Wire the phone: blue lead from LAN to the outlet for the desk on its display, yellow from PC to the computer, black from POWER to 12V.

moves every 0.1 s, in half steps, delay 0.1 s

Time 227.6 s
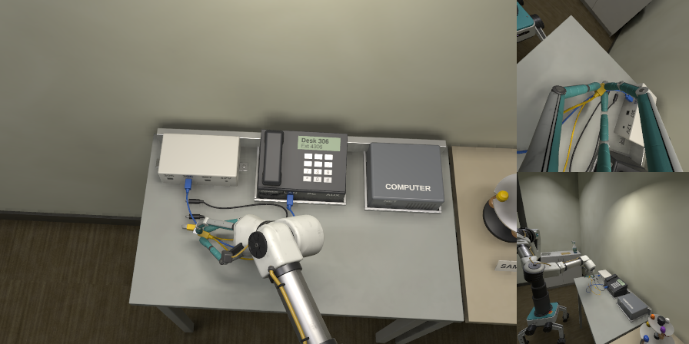C566 R471789342433569525505470595010t500488700i508505700m492509698e533726235

R566448505490546511500
R569452504490546511500
R571456505492548512500
R573460506492548512500
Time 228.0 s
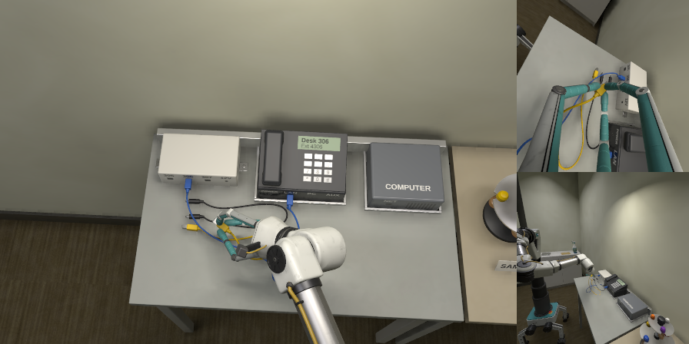C566 R482780344437567539532477592010t500488700i508505700m492509698e538721226

R577466506490548511500e521466457
R581472508490548511500e518466462
R586480510490548511500
R592488511491548509500
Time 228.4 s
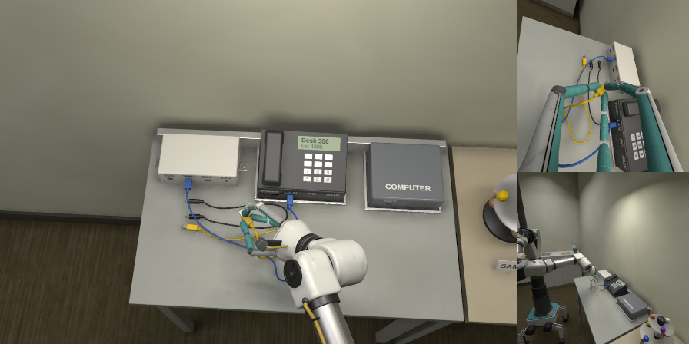C566 R496775346445566551557485581010t500488700i508505700m492509698e542715218

R596494513491548509500
R599500512491548509500
R600506513491548509500
R607514513491548509500
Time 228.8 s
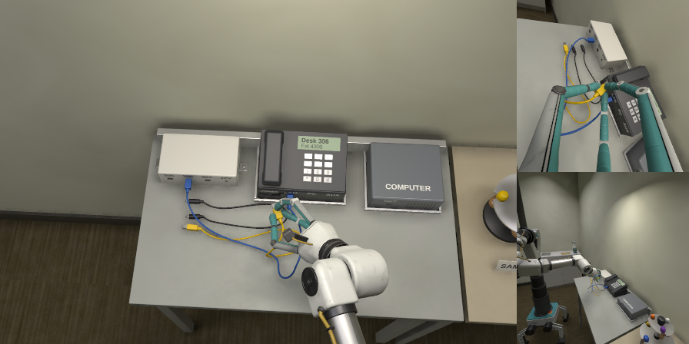C566 R513775349457566561577492563010t500488700i508505700m492509698e543712214

R611528513493546510500
R608546514494544508500
R589572514495536506500
R558592512496528505500
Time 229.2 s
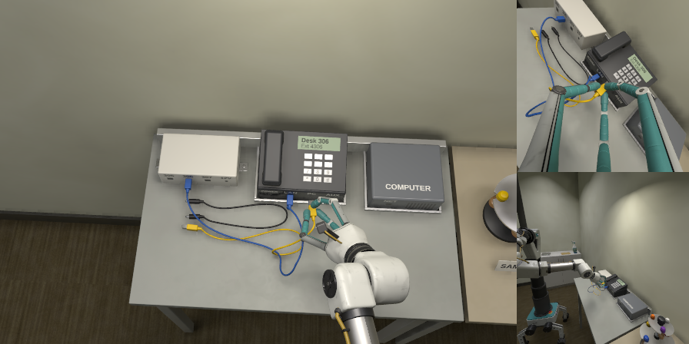C566 R532781352469567568591500541010t500488700i508505700m492509698e543712213

R517598510e483542527
R482588509e483538525
R462564506
R454540503
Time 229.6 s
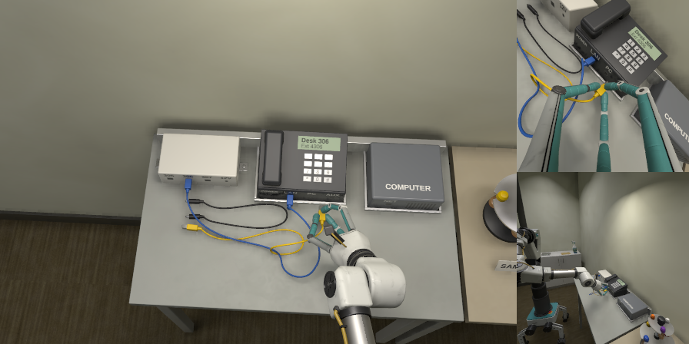C566 R536796354474567569594502533010t500488700i508505700m492509698e541718216

R462520500
hold
hold
R494496499
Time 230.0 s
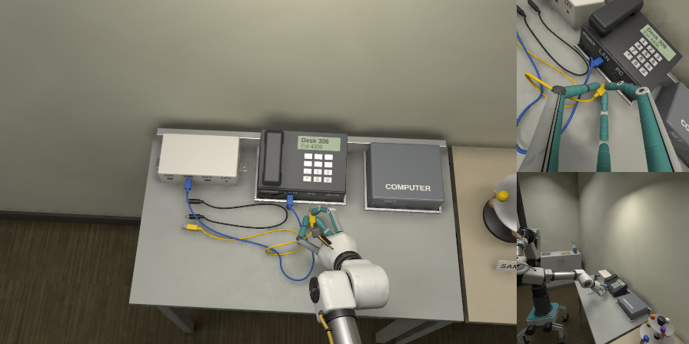C566 R531800355475567569594502533010t500488700i508505700m492509698e540721217

hold
hold
R493496505497502488500
R489494515493504477500
R484492524494506471500
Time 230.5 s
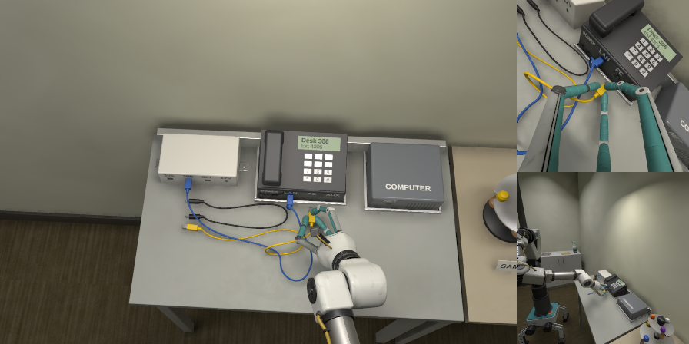C566 R531800355477569569595499532010t500488700i508505700m492509698e540721217

R486490529495506473500
R490492522498504481500
hold
hold
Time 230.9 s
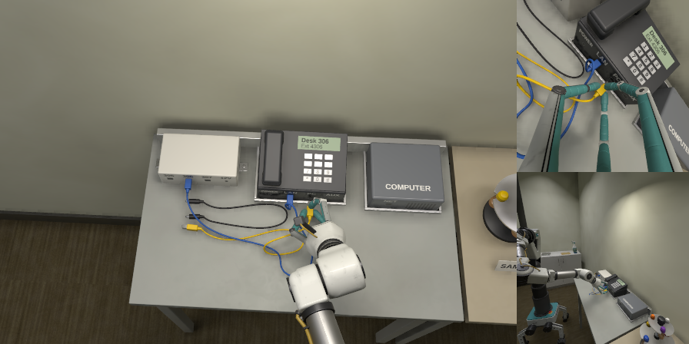C566 R530800359489573567594487530010t500488700i508505700m492509698e538724221

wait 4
R496496498
R494494499
hold
hold
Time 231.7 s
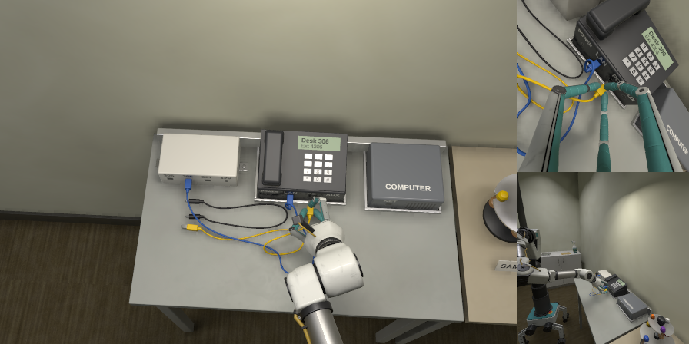C566 R530800359489573567594486530010t500488700i508505700m492509698e538724221

R496496498
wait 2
R500498500503500499500
R501500503508498502500
R504502506510498503500
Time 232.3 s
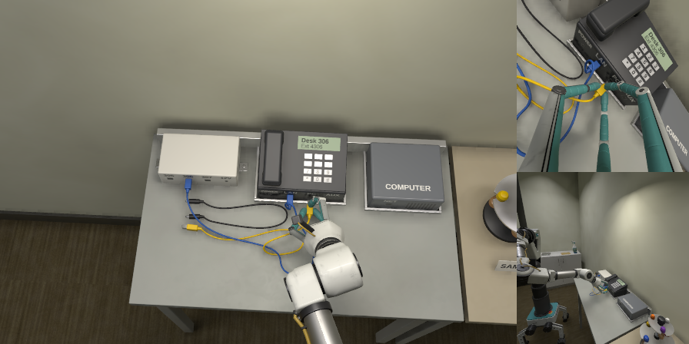C566 R530799360489573568594486530010t500488700i508505700m492509698e538724221

R503502508
R499500511
R497498512
R498496513
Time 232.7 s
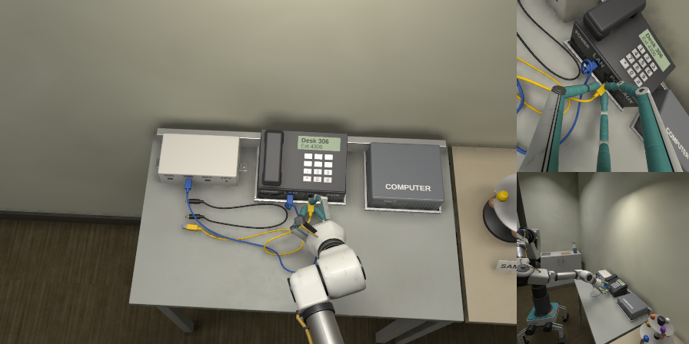C566 R531800361488570570594486530010t500488700i508505700m492509698e537725221

R499496511
R497496510
R497496512
R497496512
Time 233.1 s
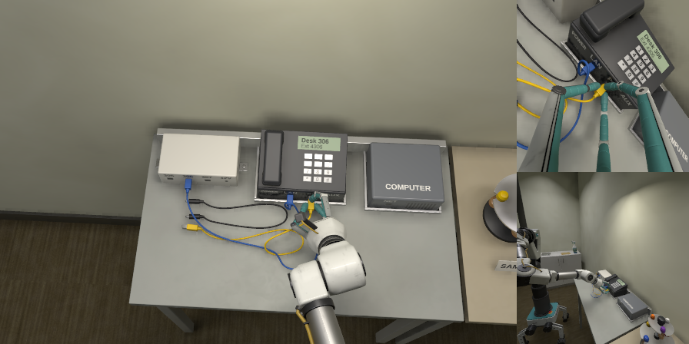C566 R531800363488570570594486530010t500487701i508505700m491508698e537726223

hold
hold
hold
R496498503t500497499i508504500m496500502
R497498501t500491498i514508499m490503501
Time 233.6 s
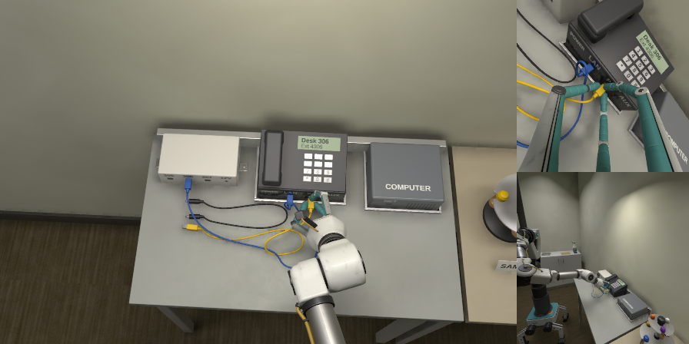C566 R531800364488570570594486530009t500487701i507504700m490508698e536726224

R496498498t500486498i519511499m486505501
Ri516509501m488505500
R497494496t500497500i515509503m497502500
Rt500502501i514508504
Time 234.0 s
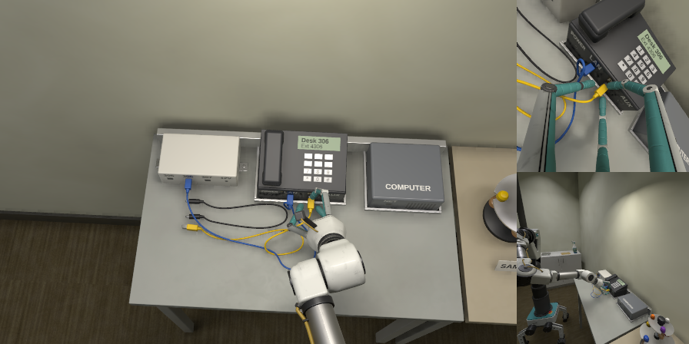C566 R531800364488570570594486530033t500474699i515509696m477512700e536726224

Ri514508504m503499500
Ri515508504
Ri515508504
Ri516508504
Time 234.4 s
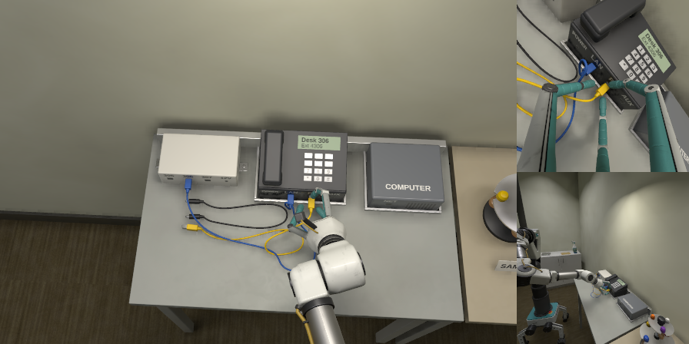C566 R531801363488570570594486530033t500476699i517510698m479512699e536726223

hold
Ri516509504
Ri517509504
Ri517510504
Ri517510504
Ri518511504
hold
Ri518511505
Ri519511505
Ri519512504
hold
Ri520513504
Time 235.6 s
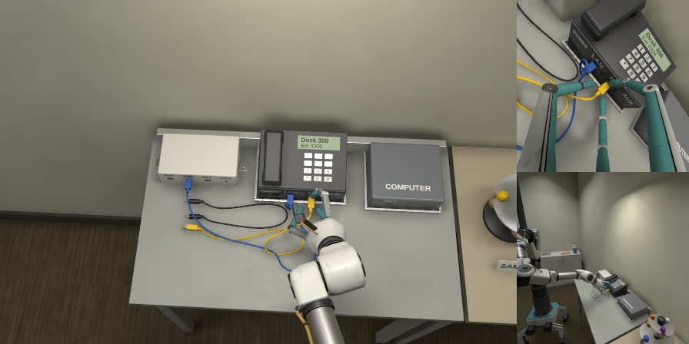C566 R531801363488570570594486530034t500476700i519510700m479512699e536726223

hold
hold
Ri520514503
hold
Ri521514503
Ri521515503
hold
Ri521515503
hold
Ri522516503
hold
hold
Ri522516503
hold
Ri522517503
Ri523517503
hold
hold
hold
Ri523517503
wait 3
Ri523518503
hold
Ri524518503
hold
hold
R497492501510502489500t500501500i506505502
R495496493518504480500t500507498i494497498m509495497
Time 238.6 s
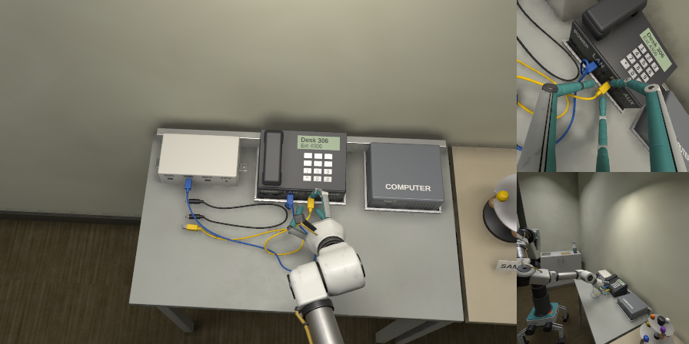C566 R531801362488570570594486530035t500476700i520512699m479512699e536726223

R493498483526504473500t500515495i482490494m519489493
R486502473530504470500t500523492i471483488m529484488
R487504472530502470500t500520493i474485489m524486490
R489506472526502475500t500515496i485491495m518487493
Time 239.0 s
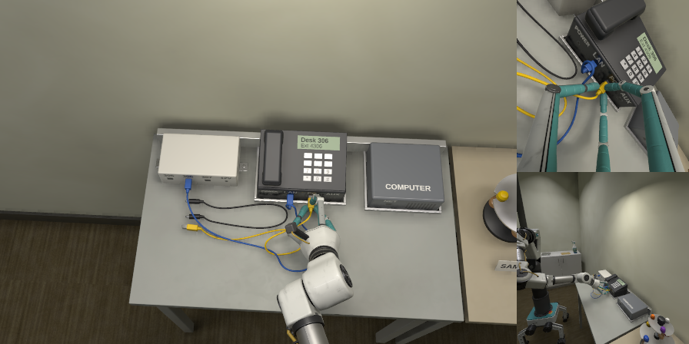C566 R531800362498562578592471526009t500487696i506504695m491508696e534734216

R492504479517502484500t500509498i493496499m512490496
R497500488509502491500t500504500i500500501m506494498
R498498495t500502500i504502502m502496499
Rt500501501i505503503m500497500
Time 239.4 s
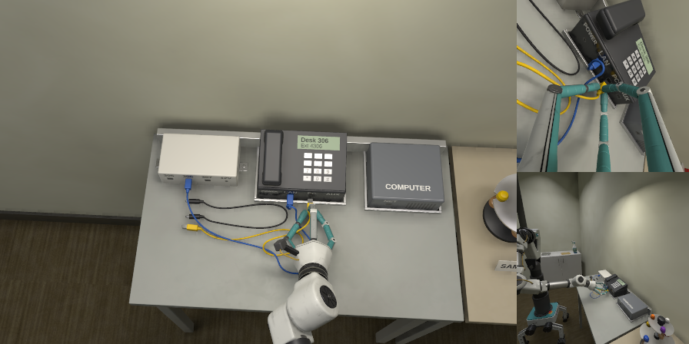C566 R530801359505553584588458521007t500487697i504502695m491508697e527743208

hold
hold
Rt500507500i501501500m508492498
Rt500506501m508491498
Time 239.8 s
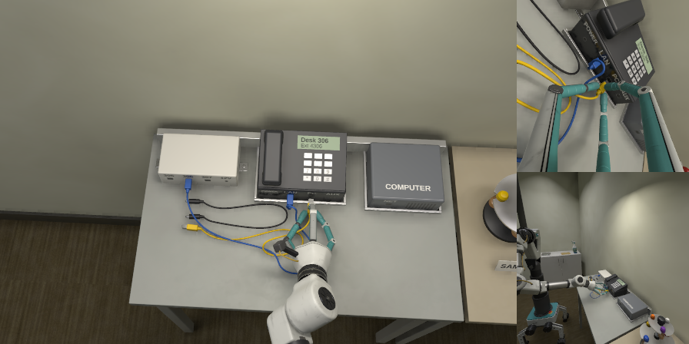C566 R530801359505553585588458521012t500486699i508505698m489508698e527744208

hold
Rt500506499m505492498
Rt500507498
Rm503493498
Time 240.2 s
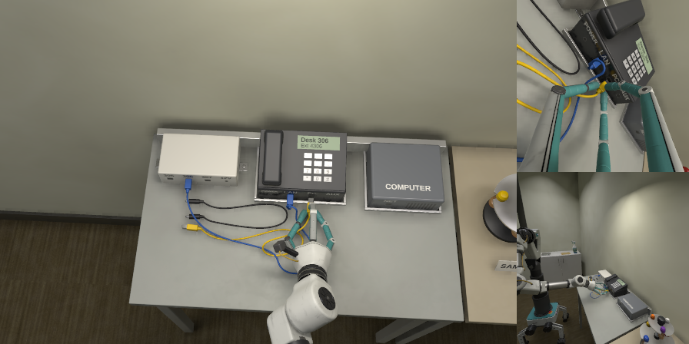C566 R530801359505553585588458521011t500485701i509505698m492507699e527744208

hold
hold
hold
R501496498503496508500
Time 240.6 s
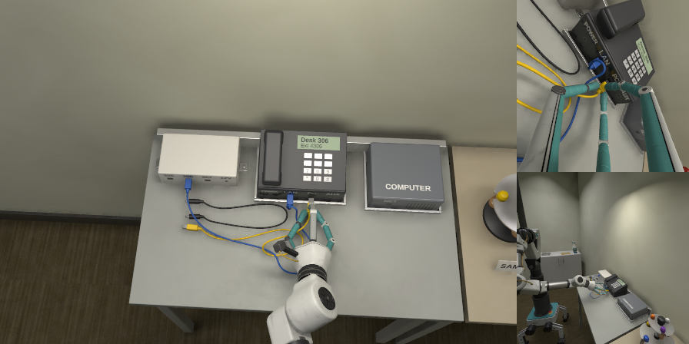C566 R530801359505553585588458521012t500486701i509505698m491508699e527744208

R504496497503492517500
R508494497504490524500
R508494497504490524500
R505494498505494518500
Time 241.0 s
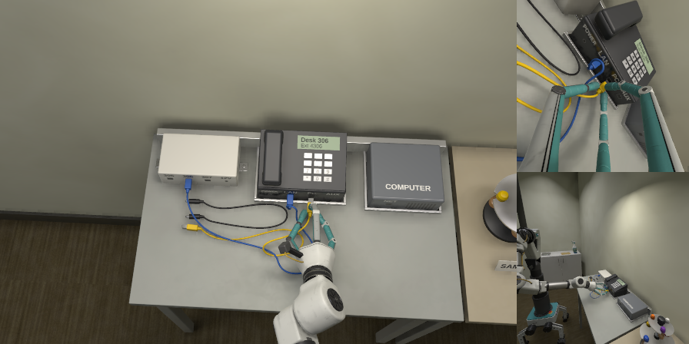C566 R531801359499552585590464523012t500486701i509505698m491508699e530741208

R504494497502496510500
R497496501
R497496505
R497498510
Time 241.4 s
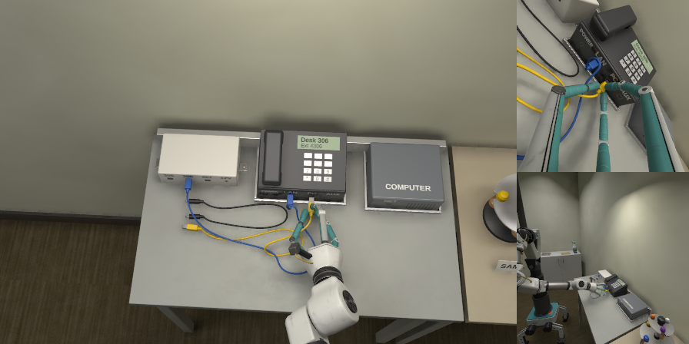C566 R531800359492550586592471525012t500486701i509505698m491508699e533736209

R497496512
R498496513
R499496511
R498496508
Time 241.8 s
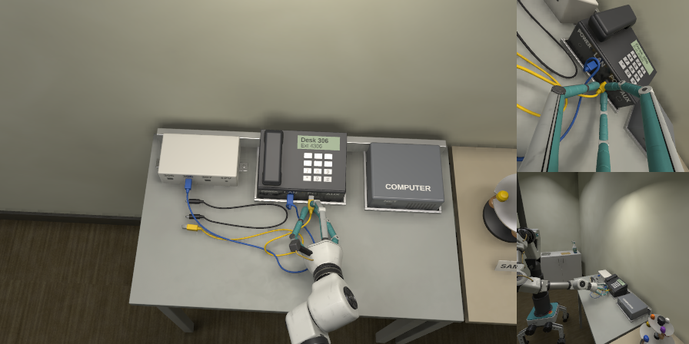C566 R531800360492550586592471526012t500486701i509505698m491507699e533736211

hold
hold
hold
Rt500494499i508505502m493504500
Rt500495498m494503499
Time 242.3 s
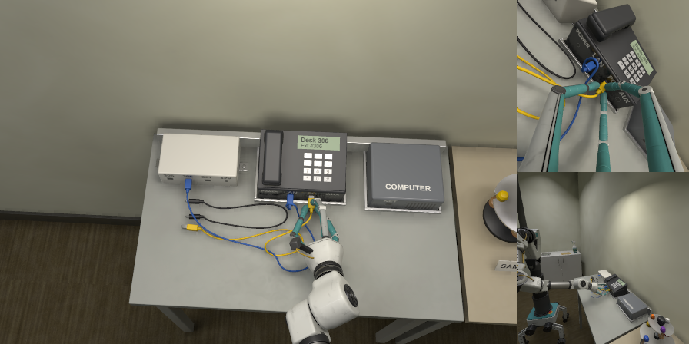C566 R531800361492550586592471526012t500486701i509505698m491507699e533736212

Rt500495498m494503498
Rt500492500i502501500m494503500
Rt500495501m496502501
Rt500498501m497501502
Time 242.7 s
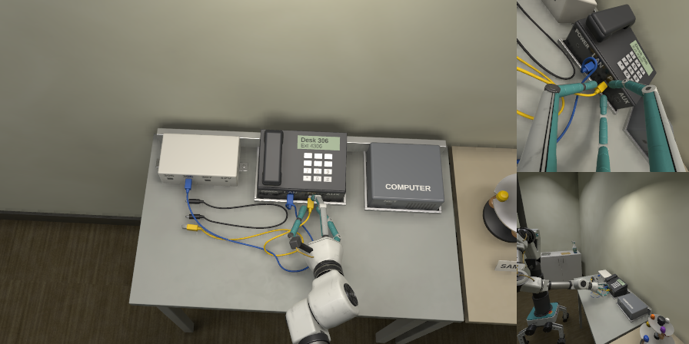C566 R531800362492550586592471526028t500479699i517510700m484511698e533736212

Rt500502500m499499501
hold
hold
R493498492498504490500
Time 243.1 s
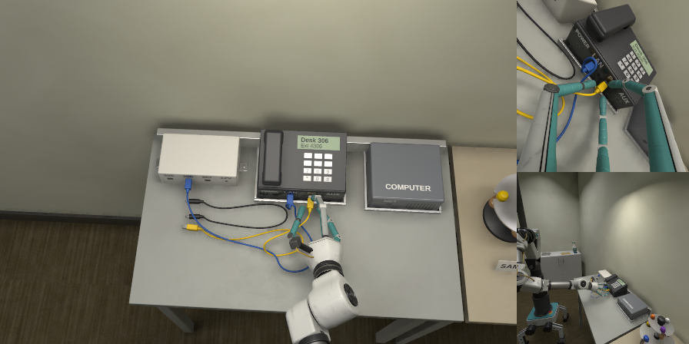C566 R531800362492550586592471526030t500477700i517510699m480511700e533736212

R489500486496506480500
R486500482495508473500
R490498484496508476500e477534482
R494498488497506483500e485520489
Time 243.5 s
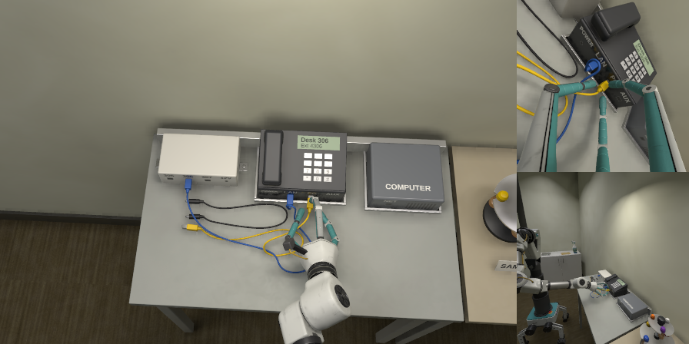C566 R531801360498552585590464524030t500478700i517510699m481511700e530740210

Re494508495
hold
hold
hold
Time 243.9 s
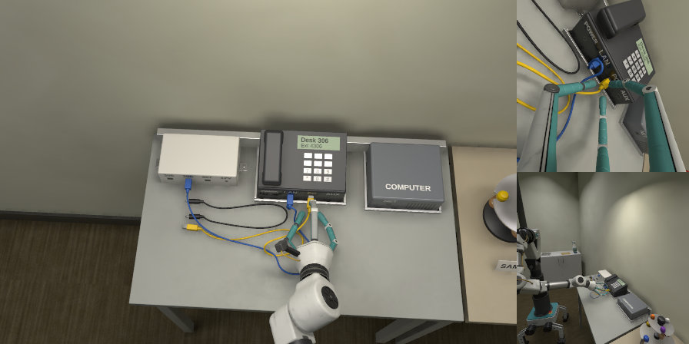C566 R531801359504553584588458522030t500478700i517510699m481511700e528743208

Rt500507501m507496501
hold
Rt500508500m507496500
Rt500510499m509495499
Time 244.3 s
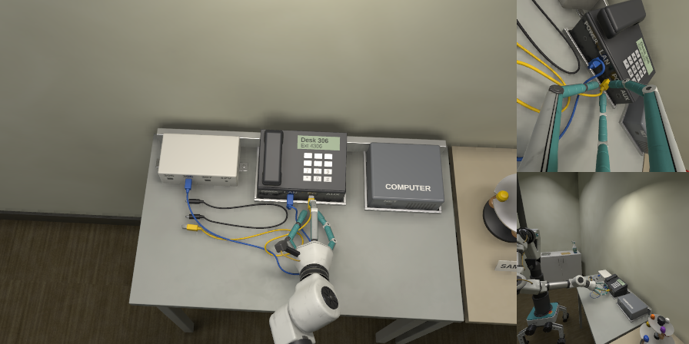C566 R531801359504553585588458522021t500484701i517510699m486508700e528743208

hold
hold
Rt500505499m506496499
Rt500507498m508494498
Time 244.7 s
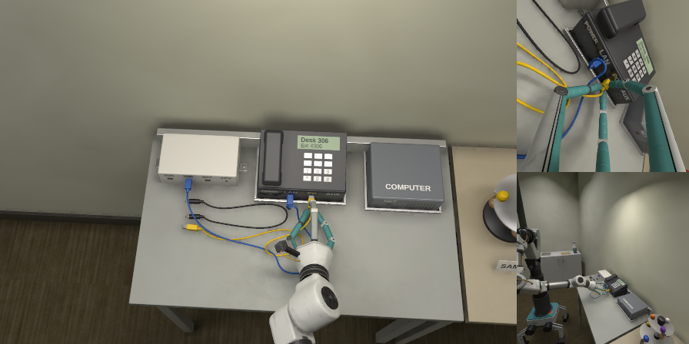C566 R531801359504553584588458522013t500491700i517510699m492505700e528743208

Rt500508497m510492496
Rt500509496m512491495
Rt500510496m512489494
Rt500511496m511488494
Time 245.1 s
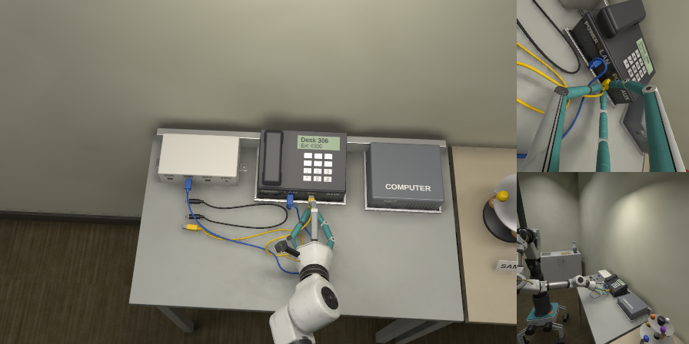C566 R531801359504553584588458522011t500493699i517510699m493506701e528743208

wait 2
R495496502503500499500t500501500m503495498
R495496506m504493497
R495498511m505490496
R496496513t500504499m508489495
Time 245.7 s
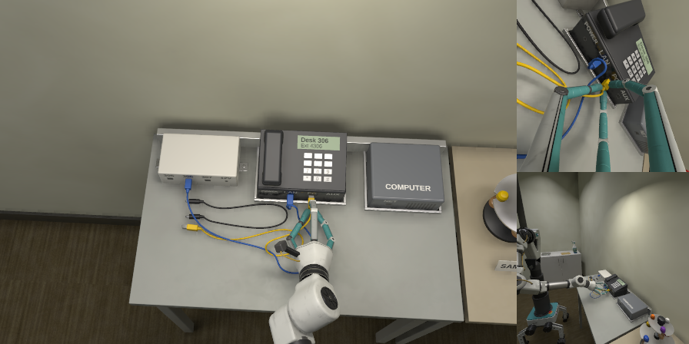C566 R531801359504553585588457522012t500492700i517510699m492505700e528743208

R497496516t500507498m510490495
R498494519t500511497m514491495
R499494521
R498494523
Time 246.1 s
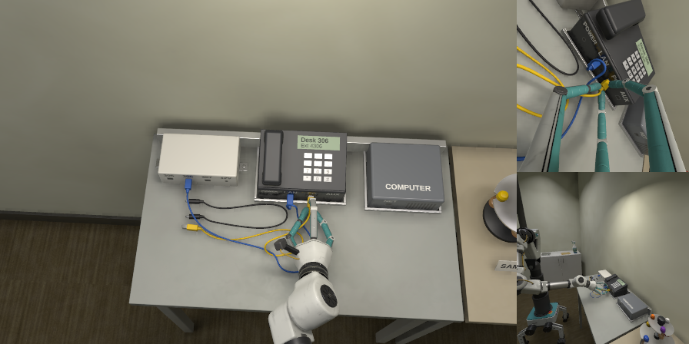C566 R531801360504553585588457522013t500490701i517510699m491502699e527744210

R497494521t500506498m506501500
Rt500509497m509501500
Rt500511496m512501499
Rt500513495m516499497
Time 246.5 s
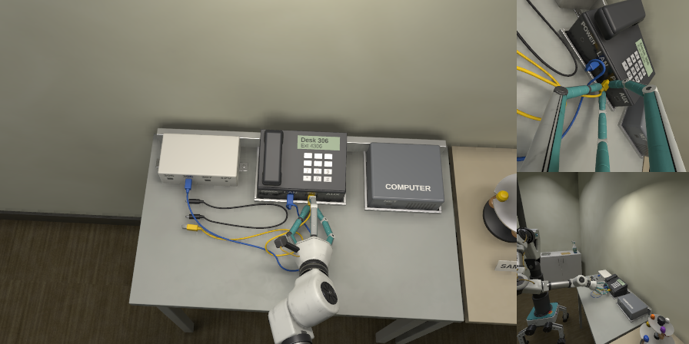C566 R531801361504553585588457522013t500491700i517510699m491504700e527744211

Rt500514495m519498496
Rt500515495m521496494
R498492513t500490500i497498500m494503499
R498494508t500482500i502501500m488507498
R496496503t500477500i504502500m484509498
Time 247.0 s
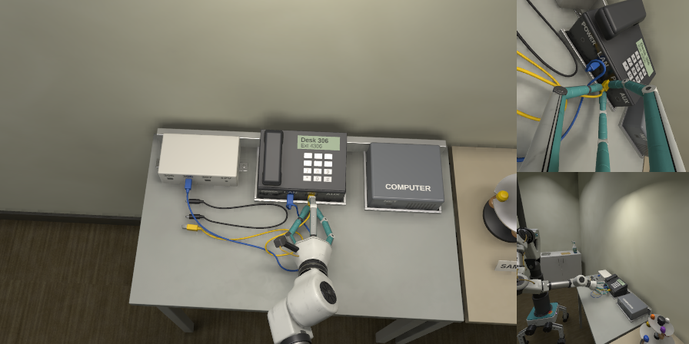C566 R531801362505553585588457522015t500489699i516509699m489504699e527744211

R495502491t500487500m487510499
R496500485t500499500m497502500
Rt500505500m502499501
R498498495m504497501
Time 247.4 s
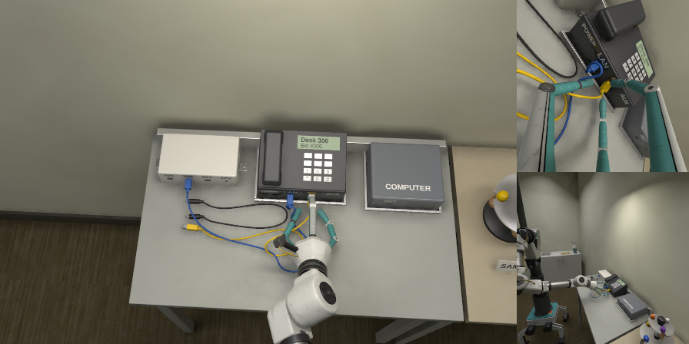C566 R530801361504552585588457522040t500473699i520512699m476514698e527744211

hold
hold
hold
R497492496
R496484494
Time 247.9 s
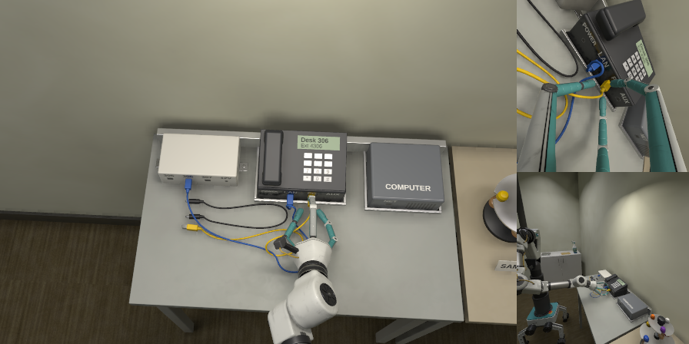C566 R530801361504552585588457522035t500476699i520512699m479512699e527744210

R498468490
R496456485
R494440480500488496500e545436484
R489434472497476492500
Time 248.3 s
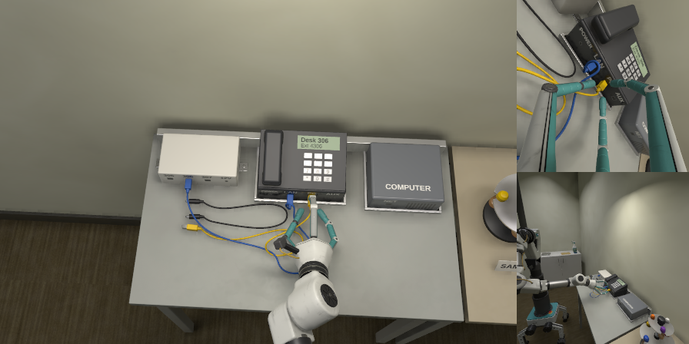C566 R530796359504552585588457522035t500476699i520512699m479512699e528742208

R482432469496464489500
R472440466497458488500
R464450469495456487500
R458460471496454485500
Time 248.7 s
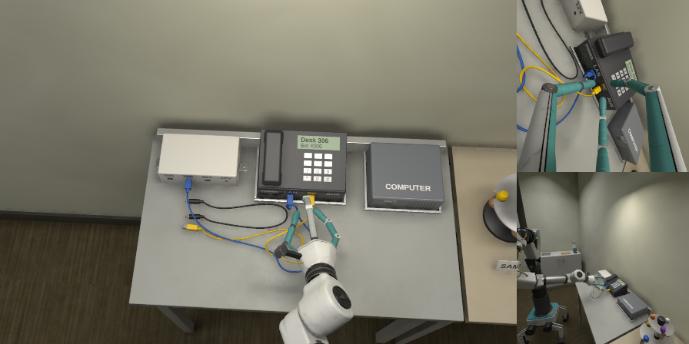C566 R526786355491554584579452539035t500476699i520512699m479512699e538726206

R457468475496454485500
R454474476496454485500e528402520
R450480478495454487500
R445482480495454487500
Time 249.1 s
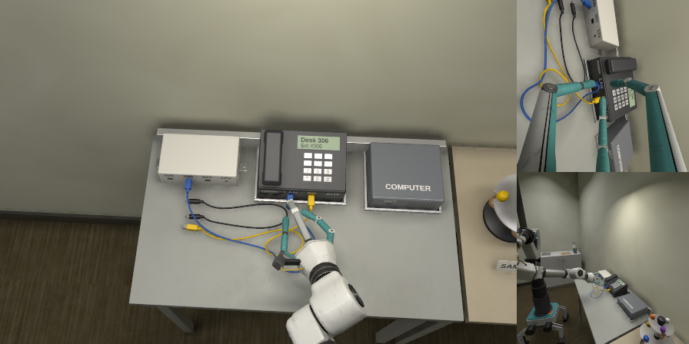C566 R518782351475557578562447558035t500476699i520512699m479512699e544709208

R440486482495454487500
R434486484496452485500
R433488488496452485500
R433490492496452485500
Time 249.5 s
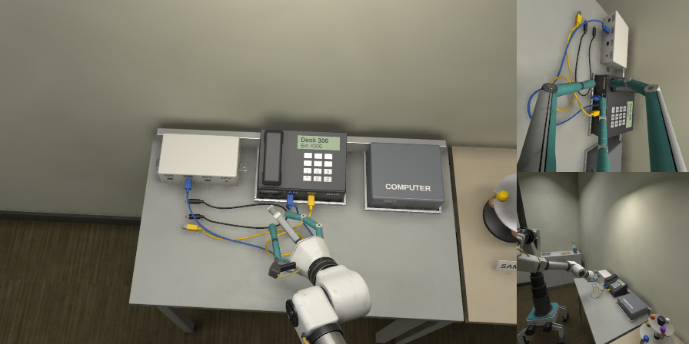C566 R509780348461561569540444572035t500476699i520512699m479512699e546700213

R434494495496452485500
R436496496496452485500e493504548
R436500498496452485500e490506557
R437504501496454485500
